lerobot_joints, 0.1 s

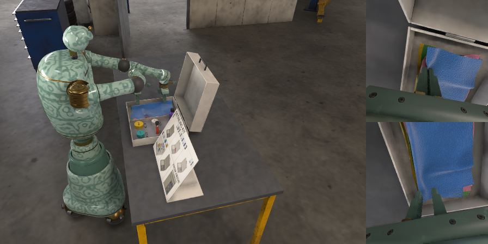R joints 93 -11 -108 77 -115 86 -114, 404 117 85, 0 0 -100, -6 -100 0, 21. L joints 75 10 -73 50 97 -102 65, 598 110 54, 1 0 -100, -8 -100 0, 2. Torso joints 333. Base. Camera 160 -1506 1160, 27 74 -61, 94 -33 1
{"right_j1.pos": 92.7, "right_j2.pos": -10.6, "right_j3.pos": -107.8, "right_j4.pos": 76.5, "right_j5.pos": -115.3, "right_j6.pos": 86.1, "right_j7.pos": -113.6, "right_grip.pos": 19, "left_j1.pos": 74.5, "left_j2.pos": 9.7, "left_j3.pos": -73.4, "left_j4.pos": 50.1, "left_j5.pos": 96.7, "left_j6.pos": -102.0, "left_j7.pos": 65.3, "left_grip.pos": 2, "t1.pos": 333.0, "forward.pos": 0.0, "left.pos": 0.0, "turn_left.pos": 0.0}

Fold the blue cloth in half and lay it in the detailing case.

{"right_j1.pos": 94.3, "right_j2.pos": -3.6, "right_j3.pos": -107.9, "right_j4.pos": 86.1, "right_j5.pos": -115.9, "right_j6.pos": 85.5, "right_j7.pos": -110.0, "right_grip.pos": 16, "left_j1.pos": 74.5, "left_j2.pos": 9.6, "left_j3.pos": -73.4, "left_j4.pos": 50.0, "left_j5.pos": 96.7, "left_j6.pos": -102.0, "left_j7.pos": 65.3, "left_grip.pos": 0, "t1.pos": 333.1, "forward.pos": 0.0, "left.pos": 0.0, "turn_left.pos": 0.0}
